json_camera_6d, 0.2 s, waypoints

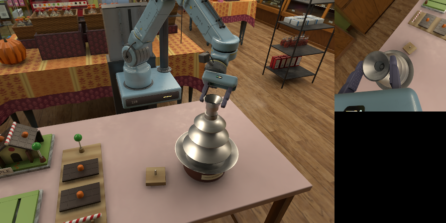R 114 -41 702, -39 89 -25, -88 -28 39, 56. Base. Camera 676, 0 -81 -59
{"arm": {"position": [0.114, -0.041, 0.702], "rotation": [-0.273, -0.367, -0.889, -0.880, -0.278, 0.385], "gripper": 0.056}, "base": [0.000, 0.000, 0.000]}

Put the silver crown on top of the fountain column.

{"arm": {"position": [0.114, -0.037, 0.705], "rotation": [-0.272, -0.368, -0.889, -0.881, -0.277, 0.384], "gripper": 0.046}, "base": [0.000, 0.000, 0.000]}
